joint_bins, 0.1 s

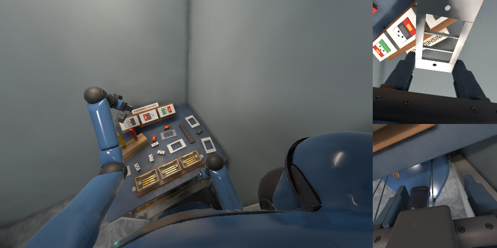R joints -5 -25 135 0 -110 5, 271 -200 24, 0 0 -100, 0 -100 0, 94. L joints 0 39 96 11 -100 -34, 714 169 280, 56 -19 -81, 57 80 21, 63. Torso joints 676. Base. Camera 104 -22 776, 60 -18 -78, -28 -96 0

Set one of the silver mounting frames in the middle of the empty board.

128 128 128 128 128 128 255 122 123 133 129 127 125 144 128 128 128 128
